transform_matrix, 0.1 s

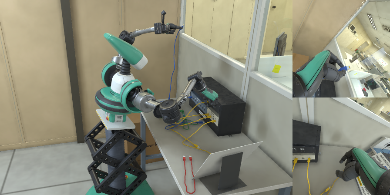R 485 -345 1048, 14 15 -98, 76 -65 0, 14, tips 15 26 124, 16 67 126, 6 44 74, -10 40 66, -22 39 59. L 526 131 1437, 97 -16 -17, -16 -99 3, 1, tips 15 -36 124, 16 -58 125, 7 -45 63, -10 -43 56, -22 -42 50. Base. Camera -487 -1559 1776, 37 83 -41, 91 -41 0
right matrix: 0.632 0.763 0.136 0.485 0.747 -0.646 0.155 -0.345 0.206 0.004 -0.979 1.048; gripper: 0.014; thumb: 0.015 0.026 0.124; index: 0.016 0.067 0.126; middle: 0.006 0.044 0.074; ring: -0.010 0.040 0.066; little: -0.022 0.039 0.059
left matrix: 0.169 -0.158 0.973 0.526 0.007 -0.987 -0.162 0.131 0.986 0.034 -0.166 1.437; gripper: 0.001; thumb: 0.015 -0.036 0.124; index: 0.016 -0.058 0.125; middle: 0.007 -0.045 0.063; ring: -0.010 -0.043 0.056; little: -0.022 -0.042 0.050
base: 0.000 0.000 0.000

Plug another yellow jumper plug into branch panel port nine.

right index: 0.015 0.067 0.126; little: -0.021 0.039 0.059
left matrix: 0.171 -0.159 0.972 0.526 0.008 -0.987 -0.163 0.131 0.985 0.036 -0.168 1.437; gripper: 0.000; thumb: 0.018 -0.058 0.115; index: 0.020 -0.037 0.115; ring: -0.011 -0.043 0.056
